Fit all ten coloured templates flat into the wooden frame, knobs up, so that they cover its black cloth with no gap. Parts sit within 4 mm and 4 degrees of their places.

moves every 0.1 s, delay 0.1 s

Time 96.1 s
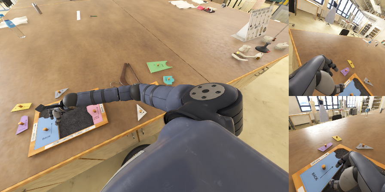C555 R384630300460577450420497560023t515520625i515574626m506543573r490539564l479539558e502600326 L358588234502546589599488504023t515480624i515427625m506456574r490460566l478461560e432623171

R558500531500503500500l500500501e559508522
R559501531500503499500r500501501e559501521
R558501531500503499500e560495519
R558500531500503499500
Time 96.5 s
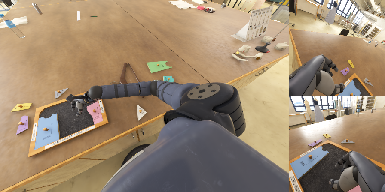C555 R412631315457577453424498565024t515520625i515574626m506543574r490540566l479539560e534603338 L358588234502546589599488504023t515480624i515427625m506456574r490460566l478461560e432623171

R559500531500503499500
R559500531500503499500
R558500531500503500500
R558500531500502500500
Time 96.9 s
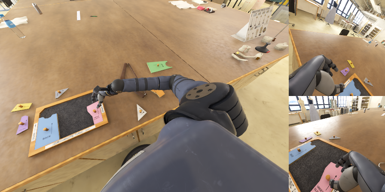C555 R434631327456578455427498569024t515520625i515574626m506543574r490540566l479539560e554599342 L358588234502546589599488504023t515480624i515427625m506456574r490460566l478461560e432623171

R558500531500502499500e557462503
R557500531500503499500e552457501
R557500530500503499500
R558500530500503499500
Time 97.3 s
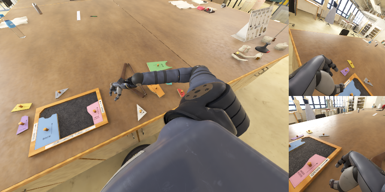C555 R459631340454578457430498572024t515520625i515574626m506543574r490540566l479539560e578584343 L358588234502546589599488504023t515480624i515427625m506456574r490460566l478461560e432623171

R557500529500503500500
R554500528499503500500
R544501523499503499500
R532500518
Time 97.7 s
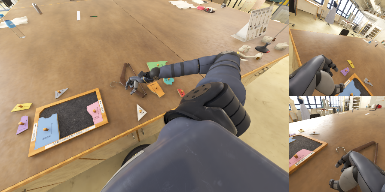C555 R486630355453578460435499576024t515520625i515574626m506543574r490540566l479539560e597560338 L358588234501546589599488504023t515480624i515427625m506456574r490460566l478461560e432623171

R527501514500501500500
R526500514500501500500
R527500514500502500500
R527500514
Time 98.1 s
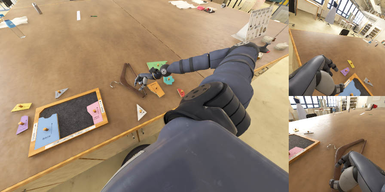C555 R498631361452578461436499577024t515520625i515574626m506543574r490540566l479539560e601553335 L358588234501546589599488504023t515480624i515427625m506456574r490460566l478461560e432623171

R527500514500501499500
R527499514500501500500e508491492 Le500500500
R532499516500502500500e510492490
R540499522500503500500e512494488
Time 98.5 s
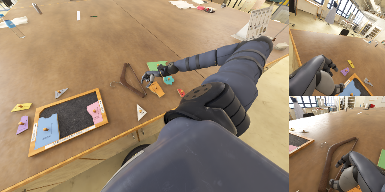C555 R510630368451579462438499579024t515520625i515574626m506543574r490540566l479539560e604548331 L358588234501546589599488504023t515480624i515427625m506456574r490460566l478461560e432623171

R549501525500503499500e513498486
R553500528500503500500e513503484
R556500529500503500500e513507485
R557501530500503499500e509510488 Le501500500
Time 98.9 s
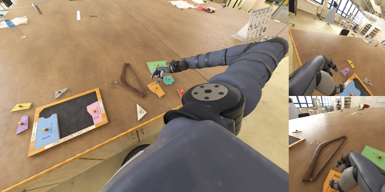C555 R531630379450579465442499581024t515520625i515574626m506543574r490540566l479539560e610548325 L358587234501546589599488504023t515480624i515427625m506456574r490460566l478461560e432623171

R556503529500503499500e506512493 Le501500501
R548506525500503499500e501514498 Le501500501
R538510520e498516502 Le500500500
R522515512e496517503
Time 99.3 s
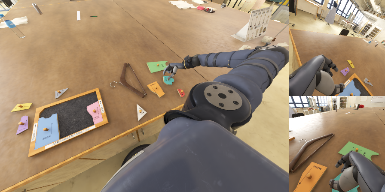C555 R553632391449579467446500584024t515520625i515574626m506543574r490540566l479539560e611555324 L358588234501546589599488504023t515480624i515427625m506456574r490460566l478461560e432623172

R508515506e496514503
R501509502
R500503500
hold
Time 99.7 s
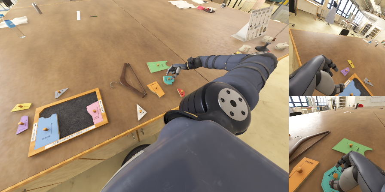C555 R557637393449579467446500584024t515520625i515574626m506543574r490540566l479539560e610558325 L358587234501547589599488504023t515480624i515427625m506456574r490460566l478461560e432623171

hold
R500503500t500506500i500493500
R500505500
Rt500505500i500492500
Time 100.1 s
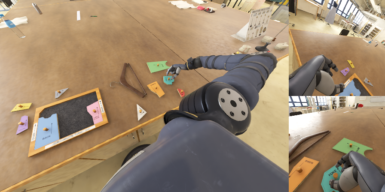C555 R557638393449580467446500584022t515522625i515572626m506543574r490540566l479539560e609558325 L358587234501546589599488504023t515480624i515427625m506456574r490460566l478461560e432623172

Rt500505500i500492500
Rt500505500i501492500
Rt500505500i501492500
Rt500505500i501492500
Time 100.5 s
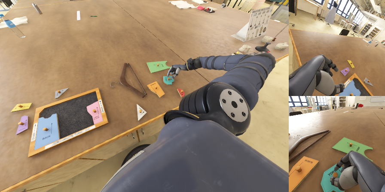C555 R557638393449580467446500584009t515529625i515562626m506543574r490540566l479539560e609559325 L358588234501546589599488504023t515480624i515427625m506456574r490460566l478461560e432623172

Rt500505500i501492500
Rt500505500i501493499
R500499500t499505500
R500491500t500506500
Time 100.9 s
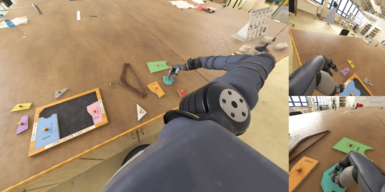C555 R557638393449580467446500584000t515536625i517551626m506543574r490540566l479539560e609559325 L358588234501546589599488504023t515480624i515427625m506456574r490460566l478461560e432623172

R497483500500501500500t500506500
R486478502500506500500t500502499i500498499
R473478505500513500500t501507498i501493498m500500499r500500499l500500499
R467485507500520500500t501505498i501494498m500500497r500500497l500500497
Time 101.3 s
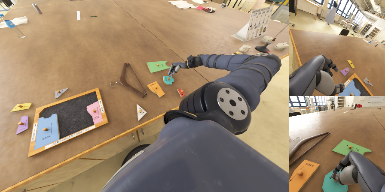C555 R553631394447580470451500587000t515539625i517551625m506543574r490540566l478539560e612557321 L358587234501546589599488504023t515480624i515427625m506456574r490460566l478461560e431623172

R468492506500524500500
R477497503500520500500t500505498m500500497r500500497l501500497
R485498502500514500500m500500497r500501498l501501498
R490499502500511500500e497488504
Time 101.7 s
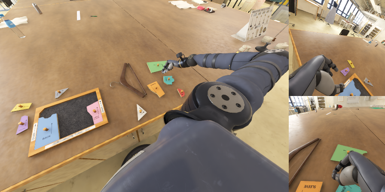C555 R542628397442580486477500597000t515539624i517550625m506544571r490540563l478539556e613553320 L358588234501546589599488505023t515480624i515427625m506456574r490460566l478461560e432623172

R491499501500510500500r500501499
R492499501500508501500t500504499i500496499
R494501499500504501500
hold
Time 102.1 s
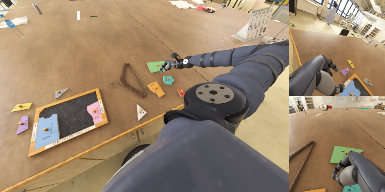C555 R538628398440580494491500600000t515539624i517551625m506544569r490541561l479540555e611546324 L358588234501546589599488505023t515480624i515427625m506456574r490460566l478461560e432623172

R500500500i501497499
Ri501498499
Rt501504499i501499500m500500501r500500501
Rt501503499i500501500m500500502r500500502l500499501
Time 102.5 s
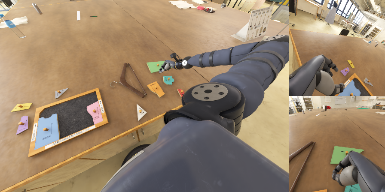C555 R537628397439579495492500600000t515538625i518550625m506543569r490541561l479540555e610545325 L358588234501546589599488505023t515480624i515427625m506456574r490460566l478461560e432623172

Rt500503499m500500503l500499502
Rt500505498i500499499m500500502
Rt500504499i500501500r500500501
Ri500501500
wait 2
Rl500500501
Rm500500501r500500501
Rt501503498
hold
Rt500504499
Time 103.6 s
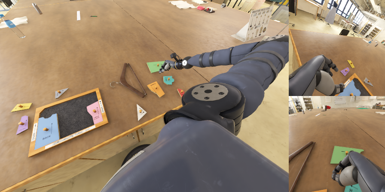C555 R537628397440580495492500600000t515538625i518549625m506543572r490541564l478539558e610545325 L358588234501546589599488504023t515480624i515427625m506456574r490460566l478461560e432623172

Rt500506498i500499499m500500499r500500499l501500499
R501499502502499499500t500505499i500501500
R503497507505497496500t500497500i499510502m500500499
R506494514510495493500t500486500i497524503m500500502r500500502l500500502
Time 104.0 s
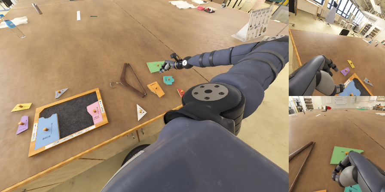C555 R538628398441580496491498600000t514537624i518549625m506543571r490541564l479539557e610545325 L358588234501546589599488504023t515480624i515427625m506456574r490460566l478461560e432623172

R508491520516492489500t500481500i498521501m500500503e496494505 Le500500500
R510488526521489485500t500485500i498520499e493491507 Le500500499
R512487529524487483500i500509497e494495505
R513485530525487482500t501498500r500499501e497500504
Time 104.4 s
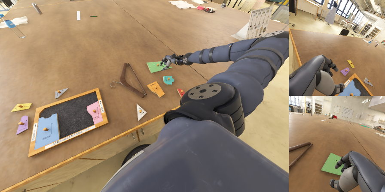C555 R542624408456589511475476594023t514520624i515572626m506543574r490541566l479539559e608543327 L358588234501546589599488505023t515480624i515427625m506456574r490460566l478461560e432623171

R513482530525487481500i500501500
R512481529524487481500t500501500
R511480528524488480500t500501500
R511479527524488480500
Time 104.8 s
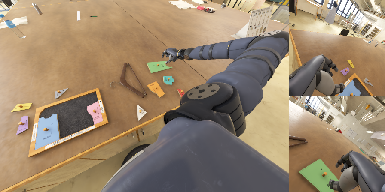C555 R549615424480589542445455570025t515519624i515574626m506543574r490540567l479539559e607544328 L358588234501546589599488504023t515480624i515427625m506456574r490460566l478461560e432623171

R510478526524488480500t500501500i499499500
R509478524523487479500
R508477523522487478500
R507478522522488478500
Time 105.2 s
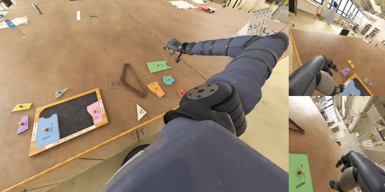C555 R553605435495573568419457541024t515520624i515574626m506543574r490540567l479539559e605544330 L358588234501546589599488504023t515480624i515427625m506456574r490460566l478461560e432623171

R506477522522488478500
R506477521522488477500
R506477520521489476500
R505477519521490476500
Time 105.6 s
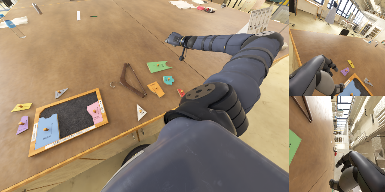C555 R556596444502551586404475517024t515520624i515574626m506543574r490540567l479539559e604545331 L358588234501546589599488504023t515480624i515427625m506456574r490460566l478461560e432623171

R506476519521490476500
R506475519521491475500
R505474520521492475500
R504471521521494475500
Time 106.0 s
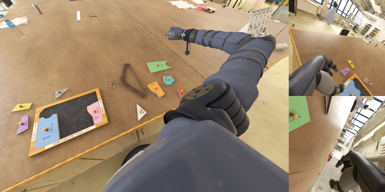C555 R558584453502521598400510500024t515520624i515574626m506543574r490540567l479539559e602547333 L358588234501546589599488504023t515480624i515427625m506456574r490460566l478461560e432623171

R504467522522496475500
R503461524523497477500
R499454524524499483500
R495448523523502491500
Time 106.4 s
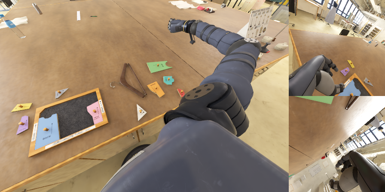C555 R559567463498488599410543503024t515520624i515574626m506543574r490540567l479539559e599553337 L358588234501546589599488504023t515480624i515427625m506456574r490460566l478461560e432623171

R491444520522504500500
R489442515520505510500
R492444511516505520500
R498451507512505528500
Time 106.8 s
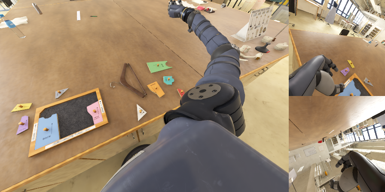C555 R556539471508456590407529523024t515520624i515574626m506543574r490540567l479539559e588562344 L358588234501546589599488505023t515480624i515427625m506456574r490460566l478461560e432623171

R506463504508504532500
R513475503504503534500
R518486502501503535500
R521495502499502534500
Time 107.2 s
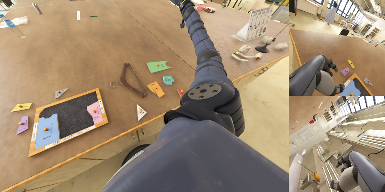C555 R562527472534461586406480529024t515520624i515574626m506543574r490540567l479539559e578571348 L358588234501546589599488505023t515480624i515427625m506456574r490460566l478461560e432623171

R523504501497501534500
R524510501495500534500
R524518500494499533500
R522524500493498533500
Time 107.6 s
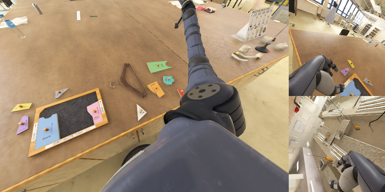C555 R572532473547489588427440532024t515520624i515574626m506543574r490540567l479539559e571578348 L358588234501546589599488504023t515480624i515427625m506456574r490460566l478461560e432623171

R520529499492497533500
R517532498491496532500
R515535496490496531500
R512537495489495531500
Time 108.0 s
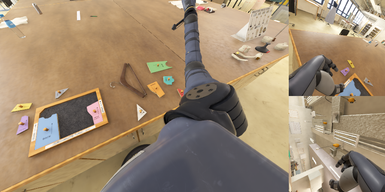C555 R579545472541518589456418537024t515520624i515574626m506543574r490540567l479539559e570583347 L358588234501546589599488504023t515480624i515427625m506456574r490460566l478461560e432623171

R507541493488494531500
R503543491487492530500
R498545488486491529500
R493545484484489527500e524511482
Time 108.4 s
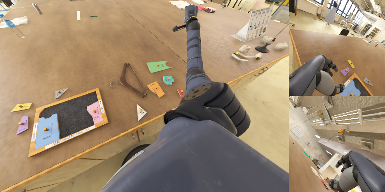C555 R580567468511552585494415552024t515520624i515574626m506543574r490540567l479539559e574591340 L358588234501546589599488504023t515480624i515427625m506456574r490460566l478461560e432623171

R487546479483487525500
R483545474482485522500
R479544470481484519500
R477541466481483515500
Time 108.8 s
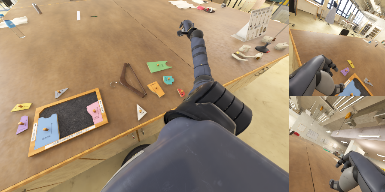C555 R573585458478568570507430571024t515520624i515574626m506543574r490540567l479539559e583594334 L358587234501546589599488504023t515480624i515427625m506456574r490460566l478461560e432623171

R476538462482482511500
R477536459483481508500
R479534457483481505500
R482533455483481502500
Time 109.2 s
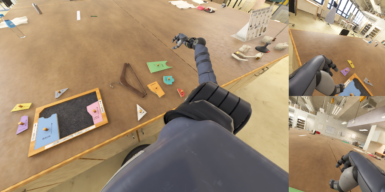C555 R562601440452578541496451587024t515520624i515574626m506543574r490540567l479539559e590598325 L358587234501546589599488504023t515480624i515427625m506456574r490460566l478461560e432623171

R485533452483481499500
R488531450484482497500
R492529449484482496500
R497528448483482495500
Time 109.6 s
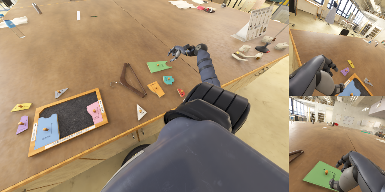C555 R556615418447584508471473592024t515520624i515574626m506543574r490540567l479539559e594601317 L358587234501546589599488504023t515480624i515427625m506456574r490460566l478461560e432623171

R501526446483482493500
R503520454486485494500
R503511475492491497500
hold
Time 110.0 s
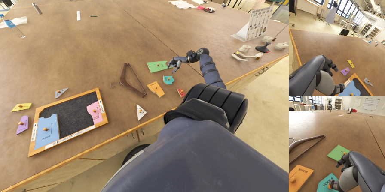C555 R557625397455587478450496586024t515520624i515574626m506543574r490540567l479539559e599601311 L358587234501546589599488504023t515480624i515427625m506456574r490460566l478461560e432623171

R500501501
hold
hold
R501514495499498498500
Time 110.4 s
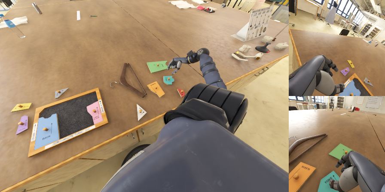C555 R557625396456586476449497586024t515520624i515574626m506543574r490540567l479539559e600600311 L358588234501546589599488504023t515480624i515427625m506456574r490460566l478461560e432623171

R501528490498497498500
R500529492498498499500
R500521497
R500511500
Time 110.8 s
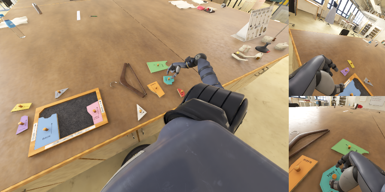C555 R557636393458587473446500584024t515520624i515574626m506543574r490540567l479539559e598603309 L358587234501546589599488504023t515480624i515427625m506456574r490460566l478461560e432623171

hold
hold
hold
R500506500t500505500i500493500
R500511501
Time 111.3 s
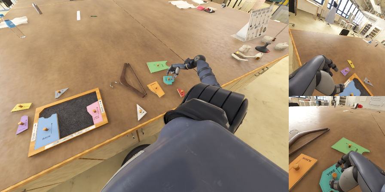C555 R557637393458587473446500584023t515520624i515574626m506543574r490540567l479539559e598603309 L358587234501546589599488504023t515480624i515427625m506456574r490460566l478461560e432623171

R500513501i500492499
R500511501t500504500i501492499
R500508500t500504500
R500504500t500504500i501496500
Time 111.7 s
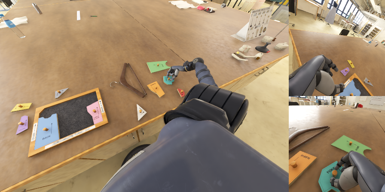C555 R557643393458587473446500584011t515527624i516562625m506543574r490540567l479539559e597605309 L358587234501546589599488504023t515480624i515427625m506456574r490460566l478461560e432623171

Rt500504500i500496500
Rt500505500i500496500
Rt500505500i500496500
R500500500t500505500i501496500
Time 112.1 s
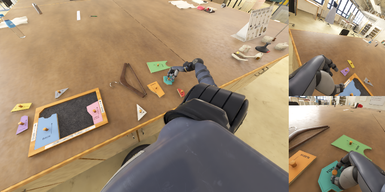C555 R557643394458587473446500584005t515531625i516559626m506543574r490540567l479539559e596605309 L358587234501546589599488504023t515480624i515427625m506456574r490460566l478461560e432623171

Rt500503499i500497499r500500499
R500499500t501507497i501493497m500500498r500500498l500500498
R500492500t501511496i502489496m500500497r500500497
R498482500m500500497r500500497l501500497
